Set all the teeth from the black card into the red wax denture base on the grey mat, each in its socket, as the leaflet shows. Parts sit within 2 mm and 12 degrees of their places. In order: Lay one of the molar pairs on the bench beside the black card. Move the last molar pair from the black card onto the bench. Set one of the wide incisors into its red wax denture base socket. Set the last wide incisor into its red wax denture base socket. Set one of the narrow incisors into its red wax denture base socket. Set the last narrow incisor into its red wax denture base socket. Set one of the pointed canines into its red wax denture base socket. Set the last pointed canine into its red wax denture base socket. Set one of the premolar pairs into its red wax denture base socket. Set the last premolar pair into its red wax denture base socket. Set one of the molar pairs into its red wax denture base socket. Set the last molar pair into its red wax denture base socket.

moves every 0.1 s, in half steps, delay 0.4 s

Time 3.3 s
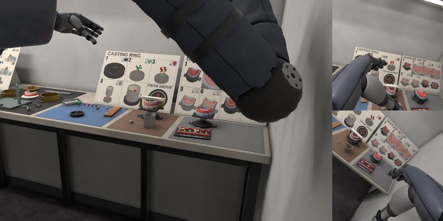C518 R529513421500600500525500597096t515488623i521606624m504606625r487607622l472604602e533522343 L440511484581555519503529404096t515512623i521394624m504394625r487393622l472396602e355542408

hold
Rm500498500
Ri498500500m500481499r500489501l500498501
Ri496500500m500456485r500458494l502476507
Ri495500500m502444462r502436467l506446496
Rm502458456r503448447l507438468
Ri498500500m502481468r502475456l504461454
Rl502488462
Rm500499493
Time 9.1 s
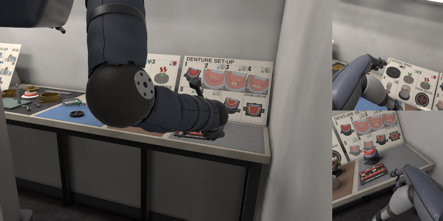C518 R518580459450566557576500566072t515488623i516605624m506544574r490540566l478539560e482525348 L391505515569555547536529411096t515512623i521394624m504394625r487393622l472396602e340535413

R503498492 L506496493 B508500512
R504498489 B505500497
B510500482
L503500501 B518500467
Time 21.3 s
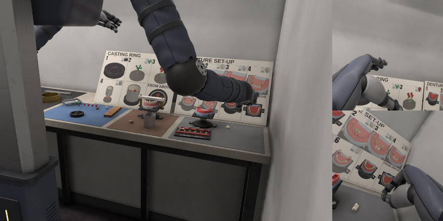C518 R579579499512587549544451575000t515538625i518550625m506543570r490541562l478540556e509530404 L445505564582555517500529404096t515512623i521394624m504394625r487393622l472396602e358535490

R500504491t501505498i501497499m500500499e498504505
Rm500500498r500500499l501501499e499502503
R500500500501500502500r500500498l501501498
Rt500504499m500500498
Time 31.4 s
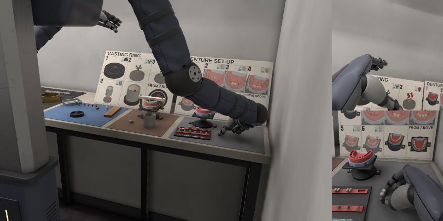C518 R558599490450578538549490586005t516533625i516562626m507544568r490542560l478540555e509533416 L445505564582555517500529404096t515512623i521394624m504394625r487393622l472396602e358535490

Rt500495500i500504500
Rt499491500i500506500m500500502r500500502l500500502
Ri500504500m500499503r500498503l501499503
Rt498492499m500499504r500498504l500499504
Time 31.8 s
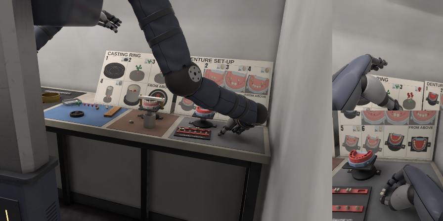C518 R558599490450578538549490586007t516531625i515564626m507544568r490542560l478540555e509533416 L445505564582555517500529404096t515512623i521394624m504394625r487393622l472396602e358535490

Ri500500499
Rt497496499m499500502r500500502l500500502
Rt497497500m499501502r500500502
Rt497498501
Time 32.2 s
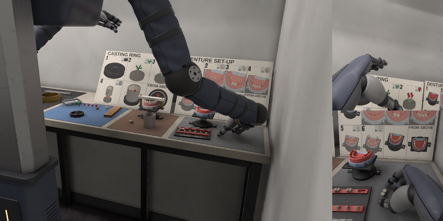C518 R558599490450578538549490586016t516525624i515569626m507543571r490540563l479539558e509533416 L445505564582555517500529404096t515512623i521394624m504394625r487393622l472396602e358535490

Rt497499501
R502500499m500500501
R500494500
R500486500499500498500t497500500
R497480499493506490500t500501500
R496480500486510482500t501502500
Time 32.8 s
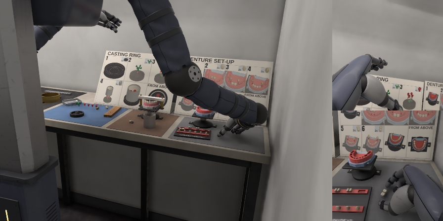C518 R558599490450578538549490586018t516523624i516569625m506544574r490540566l479539560e510533416 L445505564582555517500529404096t515512623i521394624m504394625r487393622l472396602e358535490

R494480501482512479500t502502500
R495482502481514478500
R495486502480514478500
R495486502480512478500
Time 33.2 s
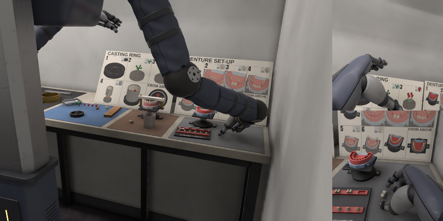C518 R558596490455582536551491585018t513523624i516569625m506543574r490540566l479539560e506533410 L445505564582555517500529404096t515512623i521394624m504394625r487393622l472396602e358535490

R496486500480512478500
R495488498478512481500
R493490499478512481500
R492492497478512479500
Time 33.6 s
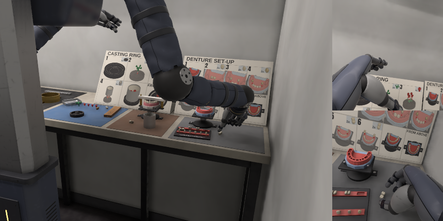C518 R557593490473593526558495581016t515525624i516569625m506543574r490540566l479539560e501533404 L445505564582555517500529404096t515512623i521394624m504394625r487393622l472396602e358535490

R493500494476510480500
R495506493477510482500
R498506496486506489500
hold
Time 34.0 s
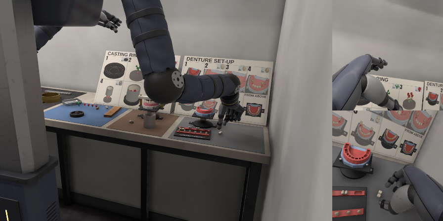C518 R557591489489599512565498576016t515525624i516569625m506543574r490540566l479539560e494536405 L445505564582555517500529404096t515512623i521394624m504394625r487393622l472396602e358535490

hold
hold
R482488504500506500500e488502499
R464478507500512500500e478502495
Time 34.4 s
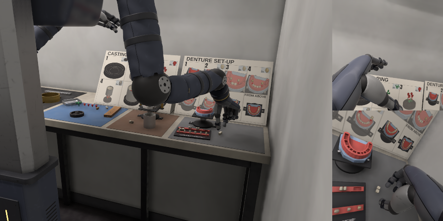C518 R556591488500600500569500572016t515525624i516569625m506543574r490540566l479539560e490538408 L445505564582555517500529404096t515512623i521394624m504394625r487393622l472396602e358535490

R454482510500522500500e465506500
R454488510500532500500e457508511
R458494508499534498500e453508517
R462498508499534498500e456508519
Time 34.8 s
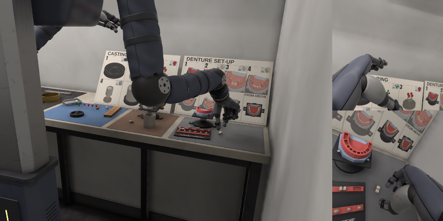C518 R554590488500600500572500570016t515525624i516569625m506543574r490540566l479539560e487538407 L445505564582555517500529404096t515512623i521394624m504394625r487393622l472396602e358535490

R464500507500536500500e463506521
R465500509500536500500e468504521
R466502506499534498500e472504521
R466502506499534498500e474504520
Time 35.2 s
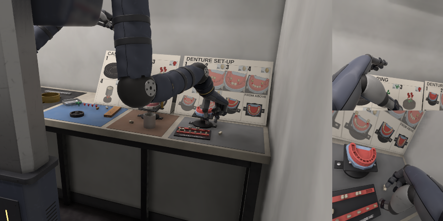C518 R544588490501600500586499551016t515525624i516569625m506543574r490540566l479539560e477540410 L445505564582555517500529404096t515512623i521394624m504394625r487393622l472396602e358535490

R466502508500534500500e479504522
R466504508500534500500e484502523
R466506506499536498500e486502524
R464508507499536498500e489502525
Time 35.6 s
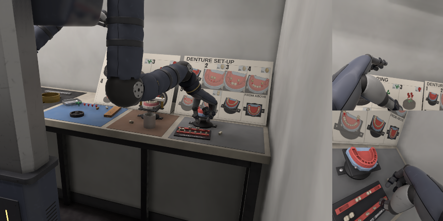C518 R536588491502600500596498526016t515525624i516569625m506543574r490540566l479539560e471540415 L445505564582555517500529404096t515512623i521394624m504394625r487393622l472396602e358535490

R460510509500534500500e490502526
R458512508500532500500e492502526
R462518508499526498500e502502519
R470524507500518500500e510502513
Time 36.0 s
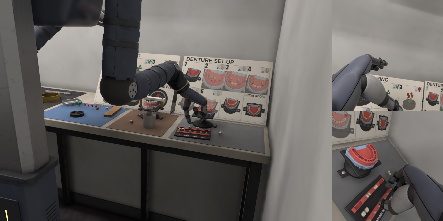C518 R528589493503600500600497499016t515525624i516569625m506543574r490540566l479539560e467541420 L445505564582555517500529404096t515512623i521394624m504394625r487393622l472396602e358535490

R484518503500510500500e513500505
R494508501e515500500
hold
hold
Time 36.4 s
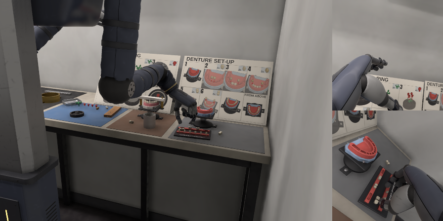C518 R520592495504600499597496477016t515525624i516569625m506543574r490540566l479539560e467541424 L445505564582555517500529404096t515512623i521394624m504394625r487393622l472396602e358535490

hold
R499510503e509500500
R499518503e517502499
R500516500e519502498
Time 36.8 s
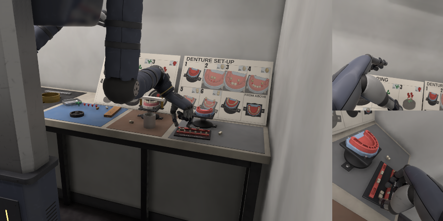C518 R518594495504600499597496475016t515525624i516569625m506543574r490540566l479539560e469541424 L445505564582555517500529404096t515512623i521394624m504394625r487393622l472396602e358535490

R501512497e516500497
Re511500500
hold
R500500500
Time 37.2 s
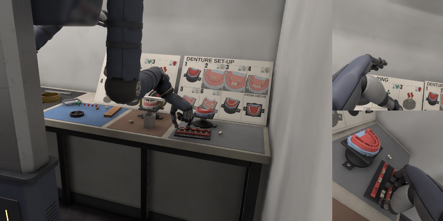C518 R518596495503600499597496475016t515525624i516569625m506543574r490540566l479539560e472542424 L445505564582555517500529404096t515512623i521394624m504394625r487393622l472396602e358535490

hold
Rt500504500i499497500
R500500500t500505500i499496500
hold
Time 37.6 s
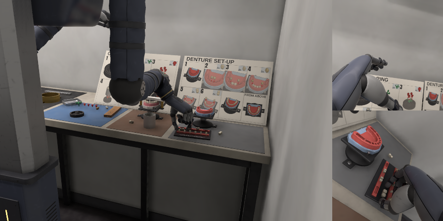C518 R518598495503600499597496475016t515525624i516569625m506543574r490540566l479539560e473542423 L445505564582555517500529404096t515512623i521394624m504394625r487393622l472396602e358535490

Rt500504500i500495500
Rt500504500i500495500
Rt500504500i501495500
Rt500504500
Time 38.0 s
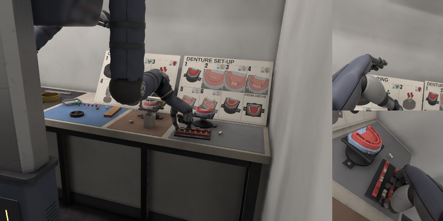C518 R518598495503600499597496475010t515529624i515566625m506543574r490540566l479539560e473542423 L445505564582555517500529404096t515512623i521394624m504394625r487393622l472396602e358535490

Rt500503499i500496499
Rt501507498i501493498m500500497r500500498l500500497
Rr500500497l501500497
Rt500508498i501491498m500500497
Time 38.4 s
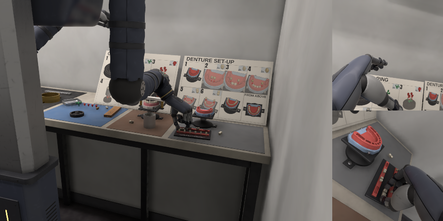C518 R518598495503600499597496475006t515532625i516563626m506543574r490540566l479539560e473542423 L445505564582555517500529404096t515512623i521394624m504394625r487393622l472396602e358535490

Rt501506498i501493498m500500497r500500497l501501498
Rt500504499i500495499m500500497r500500497l500500498
Rm500500497l500501498
Rt500505499r499501499
R500498500
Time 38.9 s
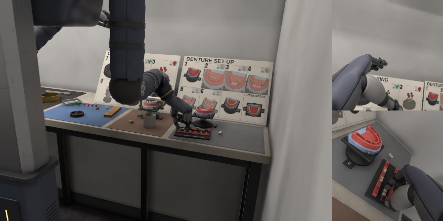C518 R518597495503600499597496475005t515532624i515562626m506543571r491540563l479539557e473542423 L445505564582555517500529404096t515512623i521394624m504394625r487393622l472396602e358535490

R500490500e508500499
R504478498e519500494
R516472493500494500500e538498481
R527474488498486501500e558494468
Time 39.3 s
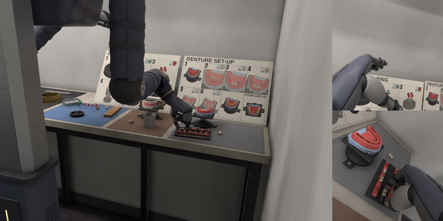C518 R518597495503600499597497475006t515532624i515562626m506544568r490540561l479540554e473542423 L445505564582555517500529404096t515512623i521394624m504394625r487393622l472396602e358535490

R535482485500474500500e570488456
R537492484501466502500e558484448
R532496484501464502500e537484451
R528496485500464500500e534482452
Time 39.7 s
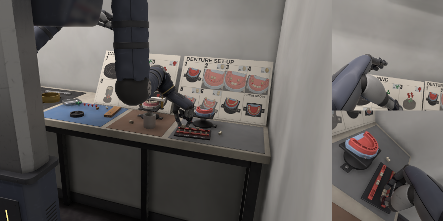C518 R522592494504600499598496480006t515532624i515562626m506544568r490540561l479540554e481541419 L445505564582555517500529404096t515512623i521394624m504394625r487393622l472396602e358535490

R527496488500464500500
R526498489500464500500
R526500489500462500500
R527500488500462500500
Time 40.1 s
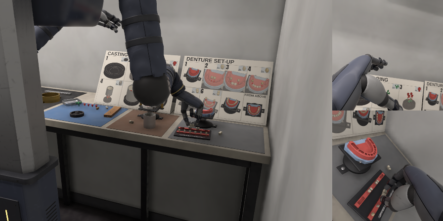C518 R529591490503600500600497506006t515532624i515562626m506544568r490540561l479540554e492537408 L445505564582555517500529404096t515512623i521394624m504394625r487393622l472396602e358535490

R526500489502464499500
R524500489503464501500
R524502489501464502500
R526502489500464500500e560452473
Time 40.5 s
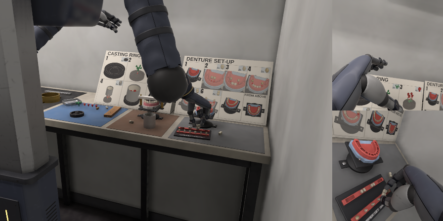C518 R536591488503600500592497538006t515532624i515562626m506544568r490540561l479540554e502531399 L445505564582555517500529404096t515512623i521394624m504394625r487393622l472396602e358535490

R526502489500464500500
R525504487500464500500
R527504486500464500500
R529504487501464502500
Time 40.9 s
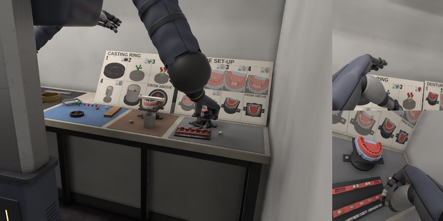C518 R541591486503600502578497562006t515532624i515562626m506544568r490540561l479540554e514522392 L445505564582555517500529404096t515512623i521394624m504394625r487393622l472396602e358535490

R531506486501464502500
R531510486500464500500t502505499r500501500
R531516486500470500500
R527520488500480500500
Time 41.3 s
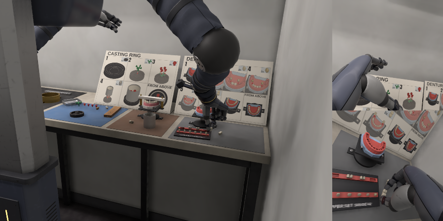C518 R547592483502600502558497582006t515532624i515562626m506544568r490540561l479540554e527510390 L445505564582555517500529404096t515512623i521394624m504394625r487393622l472396602e358535490

R516514493500490500500
R507506497
hold
hold
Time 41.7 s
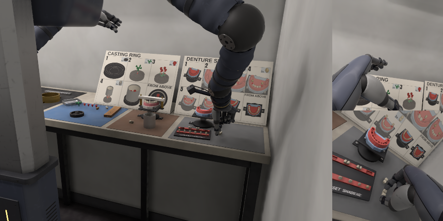C518 R553595480502600503541497591006t516532625i515562626m506544568r490541561l479540554e537500393 L445505564582555517500529404096t515512623i521394624m504394625r487393622l472396602e358535490

R500500500
Rt499505499
R500502500500498500500
R499506498500496500500
R501510497500494500500
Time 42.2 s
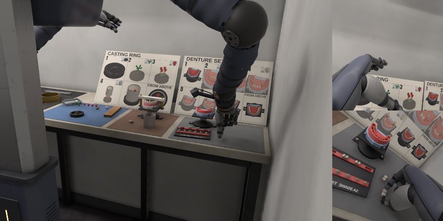C518 R554596480502600503540497591006t516532625i515562626m506544568r490541561l479540554e537500393 L445505564582555517500529404096t515512623i521394624m504394625r487393622l472396602e358535490

R501514497
R500512500501498502500
R500508500
hold
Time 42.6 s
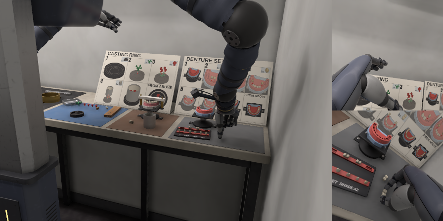C518 R554597480502600503538497593006t515532625i515562626m506544568r490541561l479540554e538499394 L445505564582555517500529404096t515512623i521394624m504394625r487393622l472396602e358535490

hold
Rt500503499i500498499
R500502500t500499500i500499500
Rt500498500i500502500
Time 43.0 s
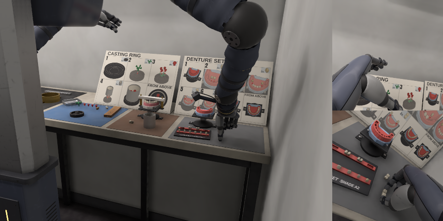C518 R554599480501600503537497593006t515532625i515562626m506544568r490541561l479540554e538500395 L445504564582555517500529404096t515512623i521394624m504394625r487393622l472396602e358535490

Rt500497500i500503500
Rt500496500i499504500
Rt500494500i499507500m500500502r500500501l500500501
Rt500494500i499505500m500499503r500500502l500499502
Rt500495500i500503500m500499504l500499504
Rr500500502l501498503
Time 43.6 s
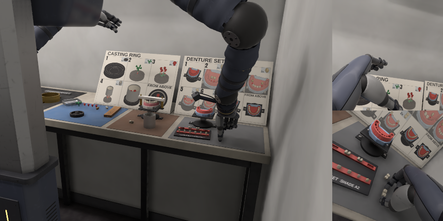C518 R554599480501600503537497593010t515529625i515564626m506544568r490541561l479540554e538500395 L445505564582555517500529404096t515512623i521394624m504394625r487393622l472396602e358535490

Rm500500502r500500502
Rm500501502r500500502l500500502
Rr500500502
R500492500
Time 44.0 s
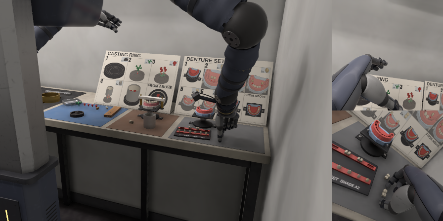C518 R554599480501600503537497593017t515523624i515569626m506542572r490541563l479539558e538500395 L445505564582555517500529404096t515512623i521394624m504394625r487393622l472396602e358535490

R500478500m500501501r500499501
R500474500t500501500
R500484500t500502500m500500501
R500494500
hold
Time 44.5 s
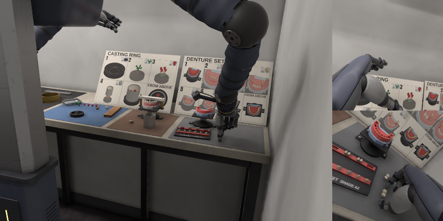C518 R554597480501600503537497593019t515523625i515569626m506543573r490541565l478539560e539498394 L445505564582555517500529404096t515512623i521394624m504394625r487393622l472396602e358535490

hold
hold
R488486503499500498500t500505500i500493500
R473474508498498496500
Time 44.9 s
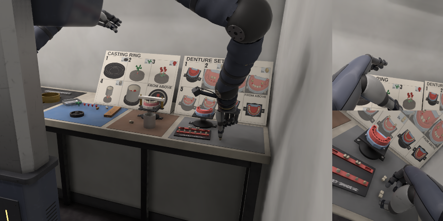C518 R554595480501600503537497593017t515525625i515569626m506543574r490540566l478539560e539497394 L445505564582555517500529404096t515512623i521394624m504394625r487393622l472396602e358535490

R447478515493496490500t500505500
R427488524491496484500t501505499i501495499m500500499l501500499e472540497
R420498527489496481500t500502500i500499500m499500500l501500500
R424506525489494481500m499500500
R443514519492496488500m500500501
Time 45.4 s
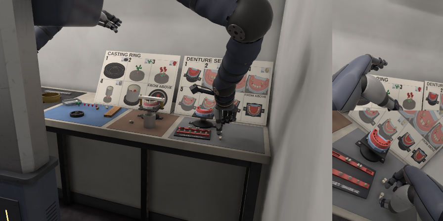C518 R548591481505600501535498594009t515529625i515563626m506543574r490540566l478539560e537498392 L445505564582555517500529404096t515512623i521394624m504394625r487393622l472396602e358535490

R465518511498498495500
R483514505499498498500
R494508501
R498504501
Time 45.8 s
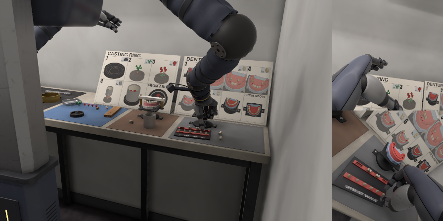C518 R534592486517598494532500595006t515531624i515562626m506543574r490540566l479539560e529510394 L445505564582555517500529404096t515512623i521394624m504394625r487393622l472396602e358535490

hold
hold
hold
R503508501
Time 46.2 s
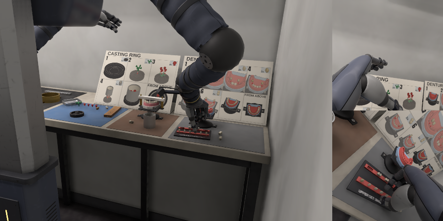C518 R530594487518598494532500595007t515531625i515562626m506543575r490540566l479539560e527513394 L445505564582555517500529404096t515512623i521394624m504394625r487393622l472396602e358535490

R503516503
R503516501
R500512500
hold
